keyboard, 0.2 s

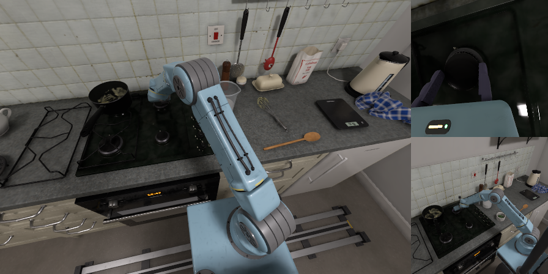R -215 552 687, -9 78 62, 99 -1 16, 69. Base. Camera 597, 0 79 61, 100 0 0

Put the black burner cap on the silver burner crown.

> a1 f6 w4 x10
